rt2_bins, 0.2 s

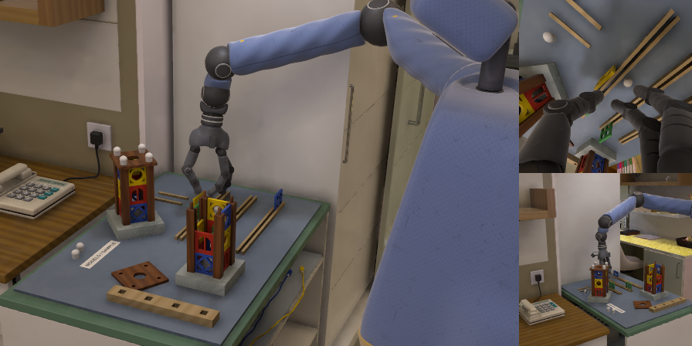R 885 -284 95, -2 21 -98, -65 -74 -15, 30, tips 0 -14 177, 15 57 178, -15 21 178. Base. Camera -287 1128 930, 53 -75 -39, -81 -58 4

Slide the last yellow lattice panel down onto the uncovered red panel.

0 128 128 128 128 128 128 205 128 128 128 128 128 128 128 128 128 128 128 128
